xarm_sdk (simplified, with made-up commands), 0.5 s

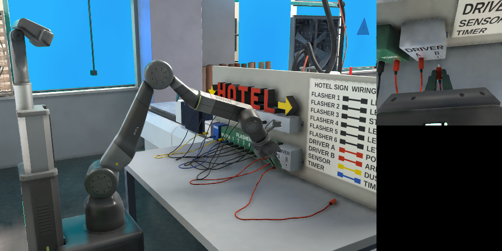R 683 -229 929, 57 0 -82, -1 -100 0, 12. Base. Camera -210 -1261 1383, 44 87 -21, 89 -45 -2
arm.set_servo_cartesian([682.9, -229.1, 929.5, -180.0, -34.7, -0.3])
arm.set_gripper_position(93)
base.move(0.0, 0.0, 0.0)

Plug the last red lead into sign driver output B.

arm.set_servo_cartesian([702.5, -228.3, 929.3, -180.1, -35.3, -0.3])
arm.set_gripper_position(4)
base.move(0.1, 0.0, 0.0)
